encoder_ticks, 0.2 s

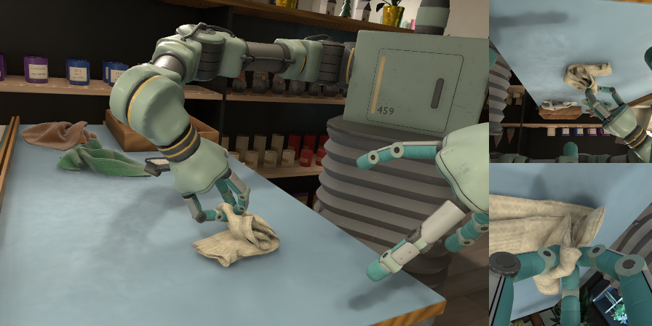R joints 91 29 -107 61 -94 126 8, 486 -197 63, -60 25 -76, -70 29 65, 7, tips 0 -13 145, 8 6 145, -9 5 144. L joints 92 25 -88 63 -84 104 7, 556 67 152, -30 -57 -77, 94 -6 -32, 142, tips 0 82 147, 71 -41 147, -71 -41 147. Torso joints 286. Base. Camera 996 91 320, -85 -45 -28, -50 86 10
3085,2376,828,2737,984,3485,2135,7,0,-13,145,8,6,145,-9,5,144,3089,2338,1051,2766,1095,3232,2128,142,0,82,147,71,-41,147,-71,-41,147,286,0,0,2048

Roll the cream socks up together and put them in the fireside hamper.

3085,2386,844,2764,963,3425,2182,0,0,-6,141,0,0,139,-1,0,140,3089,2338,1051,2766,1095,3232,2128,142,0,82,147,71,-41,147,-71,-41,147,286,0,0,2048
